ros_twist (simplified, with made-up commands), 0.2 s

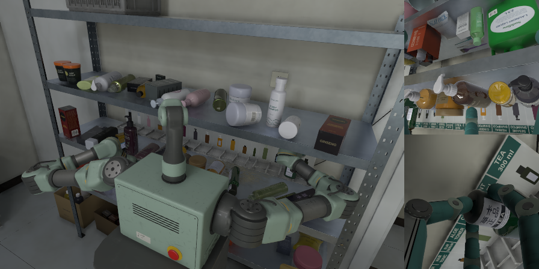R 749 -273 1195, 97 -10 -20, -20 3 -98, 30, tips 0 -7 141, 25 15 152, -27 17 153. L 326 394 1026, 46 -25 -85, 2 96 -27, 142, tips 0 82 147, 71 -41 147, -71 -41 147. Base. Camera -451 -301 1766, 81 38 -44, 45 -89 5

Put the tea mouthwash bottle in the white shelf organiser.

right_twist: {linear: {x: 0.088, y: -0.110, z: -0.008}, angular: {x: 0.01, y: 0.02, z: 0.18}}
right_gripper: {position: 0.015}
right_thumb: {thumb_x: 0.000, thumb_y: 0.000, thumb_z: 0.000}
right_index: {index_x: 0.000, index_y: 0.000, index_z: 0.000}
right_middle: {middle_x: 0.000, middle_y: 0.000, middle_z: 0.000}
left_twist: {linear: {x: 0.000, y: 0.000, z: 0.000}, angular: {x: 0.00, y: 0.00, z: 0.00}}
left_gripper: {position: 0.142}
left_thumb: {thumb_x: 0.000, thumb_y: 0.000, thumb_z: 0.000}
left_index: {index_x: 0.000, index_y: 0.000, index_z: 0.000}
left_middle: {middle_x: 0.000, middle_y: 0.000, middle_z: 0.000}
cmd_vel: {linear: {x: 0.000, y: 0.000}, angular: {z: 0.00}}
